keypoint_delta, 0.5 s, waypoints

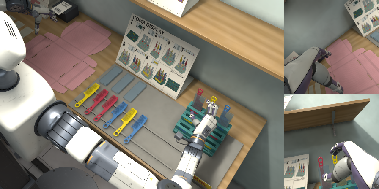R 292 1023 672, -4 32 95, 73 -64 24, 68, tips 15 5 125, 23 88 126, 6 88 125, -10 40 66, -21 39 59. L -426 978 1102, 0 100 0, -61 0 -79, 96, tips 15 12 123, 21 -106 124, 4 -106 125, -13 -107 122, -28 -104 102. Camera 1272, 4 81 58, 100 -4 0

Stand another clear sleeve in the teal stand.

R410507608475578398378580476t500500500m500500500r500500500l500500500 L500500500
